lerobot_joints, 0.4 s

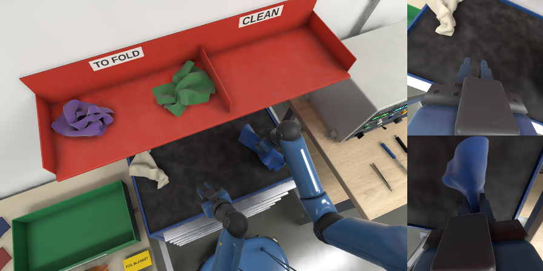R joints 0 9 104 6 -97 -19, 540 -194 66, 27 10 -96, 35 -94 0, 23. L joints -38 -14 120 -39 -73 52, 453 93 88, 75 17 -64, 23 -97 0, 24. Torso joints 841. Base. Camera 238 157 991, 42 -14 -90, -37 -93 -2
{"right_j1.pos": 0.2, "right_j2.pos": 8.9, "right_j3.pos": 103.7, "right_j4.pos": 6.0, "right_j5.pos": -97.0, "right_j6.pos": -19.2, "right_grip.pos": 24, "left_j1.pos": -38.0, "left_j2.pos": -14.5, "left_j3.pos": 119.6, "left_j4.pos": -38.7, "left_j5.pos": -72.6, "left_j6.pos": 52.1, "left_grip.pos": 25, "t1.pos": 840.9, "forward.pos": 0.0, "left.pos": 0.0, "turn_left.pos": 0.0}

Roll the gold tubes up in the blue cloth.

{"right_j1.pos": 3.5, "right_j2.pos": 7.6, "right_j3.pos": 105.0, "right_j4.pos": 3.5, "right_j5.pos": -95.9, "right_j6.pos": -11.5, "right_grip.pos": 16, "left_j1.pos": -37.9, "left_j2.pos": -14.5, "left_j3.pos": 119.6, "left_j4.pos": -38.7, "left_j5.pos": -72.6, "left_j6.pos": 52.1, "left_grip.pos": 25, "t1.pos": 840.9, "forward.pos": 0.0, "left.pos": 0.0, "turn_left.pos": 0.0}
